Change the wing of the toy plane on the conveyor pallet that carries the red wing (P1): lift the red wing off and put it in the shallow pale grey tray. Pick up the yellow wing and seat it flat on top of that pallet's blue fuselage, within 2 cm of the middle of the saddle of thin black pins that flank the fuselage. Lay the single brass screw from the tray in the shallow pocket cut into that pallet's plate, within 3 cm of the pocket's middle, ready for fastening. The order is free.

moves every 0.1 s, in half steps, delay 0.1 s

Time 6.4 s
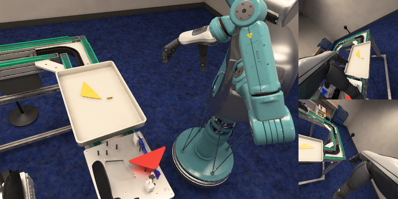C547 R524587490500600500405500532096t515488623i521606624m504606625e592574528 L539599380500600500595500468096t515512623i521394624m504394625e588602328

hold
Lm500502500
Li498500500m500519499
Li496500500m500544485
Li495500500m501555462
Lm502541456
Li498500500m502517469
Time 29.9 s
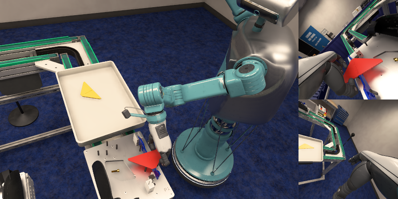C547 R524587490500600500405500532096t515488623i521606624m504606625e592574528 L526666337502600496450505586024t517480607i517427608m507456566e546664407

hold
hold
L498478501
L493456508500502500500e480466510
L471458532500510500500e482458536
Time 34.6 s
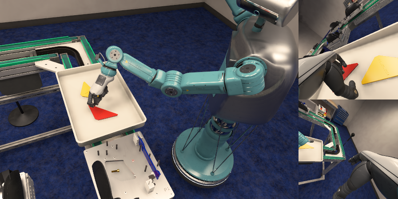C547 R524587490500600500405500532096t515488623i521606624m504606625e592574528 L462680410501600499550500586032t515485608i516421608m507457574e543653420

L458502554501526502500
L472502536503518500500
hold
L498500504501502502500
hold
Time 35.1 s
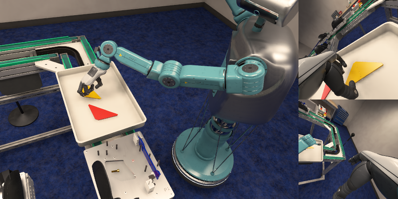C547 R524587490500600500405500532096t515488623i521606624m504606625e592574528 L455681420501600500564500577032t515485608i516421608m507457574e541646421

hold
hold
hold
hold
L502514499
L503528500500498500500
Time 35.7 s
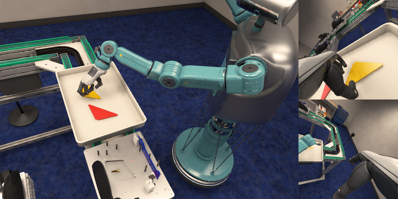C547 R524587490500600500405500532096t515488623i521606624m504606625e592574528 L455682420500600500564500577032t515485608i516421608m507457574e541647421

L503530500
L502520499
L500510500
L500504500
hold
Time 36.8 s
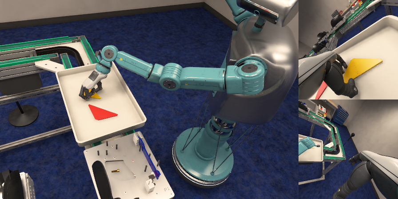C547 R524587490500600500405500532096t515488623i521606624m504606625e592574528 L455686420500600500564500577025t516481607i516426608m507457573e542649421

Lt500497499m500500497
Lm500500497
Lm500500497
Lt500498500i500502500
hold
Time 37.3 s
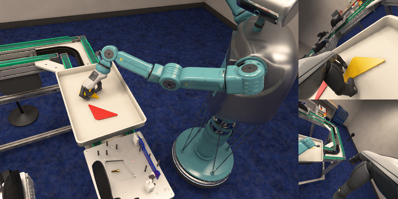C547 R524587490500600500405500532096t515488623i521606624m504606625e592574528 L455687420500600500564500577020t516478606i517428607m507457569e542649421

L500498500
Lt501498500i500501500
L500498500i500501500
L500498500
Lt500501500m500500506
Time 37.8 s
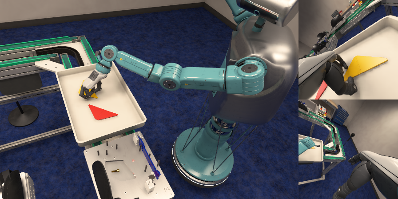C547 R524587490500600500405500532096t515488623i521606624m504606625e592574528 L455686420500600500564500577017t517475606i517430607m507457568e542649421

L500492500t500499500i500502500m500500505
L500482500m500500505
L500464500i500501500m500500501
L500444500t500497499i500502499m500500498
L500424500500494500500t500499500i500500501m499500500
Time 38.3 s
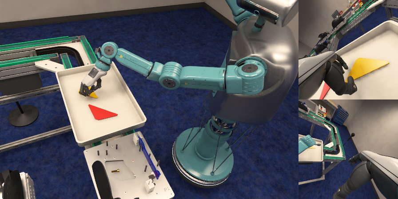C547 R524587490500600500405500532096t515488623i521606624m504606625e592574528 L455679420500600500564500577015t517474606i517432607m507457573e541646422

L502428499500490500500
L502458499500492500500t500501501i500499501m500500502
hold
hold
L497516502500506500500t500503500i499497500
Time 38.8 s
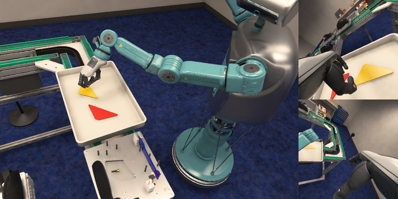C547 R524587490500600500405500532096t515488623i521606624m504606625e592574528 L455669420500600500560500580015t517474607i517432608m506457574e539639422

L491532504500512500500t500509501i499491500
L489546506500518500500t499510501i499490500
L486550505500520500500t499508501
L488546507500518500500
L491536504500514500500
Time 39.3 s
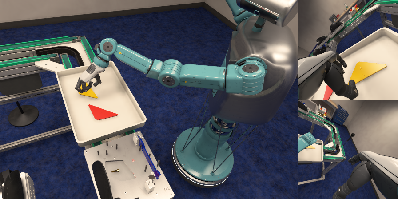C547 R524587490500600500405500532096t515488623i521606624m504606625e592574528 L453680421500600500571500571031t516485608i516422608m506457574e540645421

L494520502
L497506500
hold
hold
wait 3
L498512501500502500500
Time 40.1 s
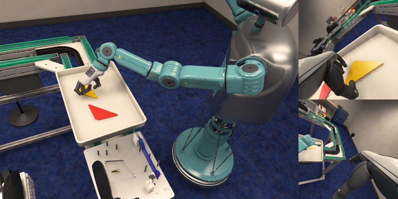C547 R524587490500600500405500532096t515488623i521606624m504606625e592574528 L452682421500600500573500568031t516485608i516421608m506457574e541645420

L498524501500504500500
L498526501
L500520500
L500510500
hold
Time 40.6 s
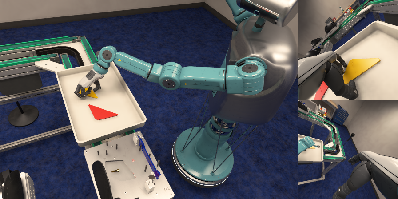C547 R524587490500600500405500532096t515488623i521606624m504606625e592574528 L452687422500600500574500567031t516485607i516421608m506457574e541647420

hold
hold
Li499500501
hold
Li499499501
Lt500500501
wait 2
L500506500t501496499i501504499
L500504500
L500502500
Li500502500
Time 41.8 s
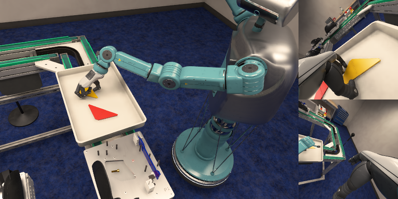C547 R524587490500600500405500532096t515488623i521606624m504606625e592574528 L451687422500600500574500567027t516482607i516424608m506457574e541647420

L500500500t500498499i500502499m500500499
Lt500497499i500503499m500500497
hold
Lm500500497
Lm500500497
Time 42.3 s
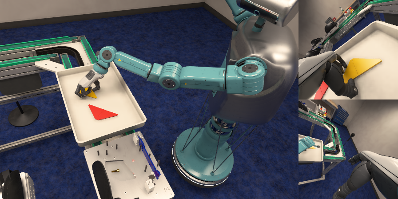C547 R524587490500600500405500532096t515488623i521606624m504606625e592574528 L451687422500600500574500567025t516481606i516426607m506457572e541647420

Lm500500497
Lm500500497
hold
hold
Lt500498500i500503500m500499498
L500500500
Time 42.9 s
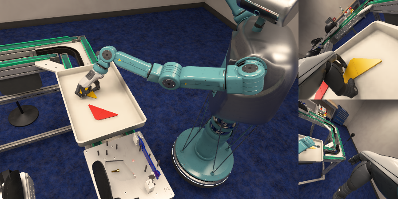C547 R524587490500600500405500532096t515488623i521606624m504606625e592574528 L451687422500600500574500567024t516481606i516426607m506456567e541647420

hold
L500498500
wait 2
Li500502499m500500501
L500498500
L500494500m500500502
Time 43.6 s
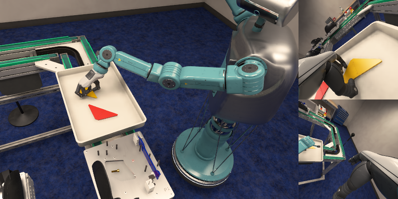C547 R524587490500600500405500532096t515488623i521606624m504606625e592574528 L452686422500600500574500567025t516481607i516426607m506456567e541647420

L500490500
L500486500
L500484500
L500488500
Lt500497499
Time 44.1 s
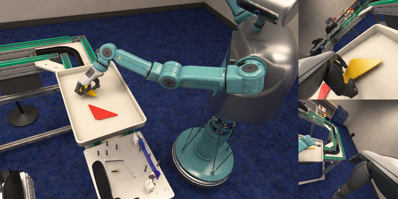C547 R524587490500600500405500532096t515488623i521606624m504606625e592574528 L452683422500600500574500567025t516481607i516426607m506456568e541646420

Li500503499m500500499
hold
hold
L509482488500498500500m500500499
L520462477500492500500
L533446465500480500500
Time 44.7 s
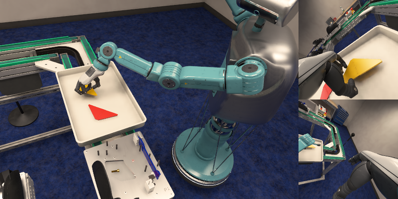C547 R524587490500600500405500532096t515488623i521606624m504606625e592574528 L453679419500600500572500569025t516480607i516426607m506456566e541648420

L539434455500470500500
L543430450499464498500
L546432448499462498500
L552438443499462498500
L556446438499462498500
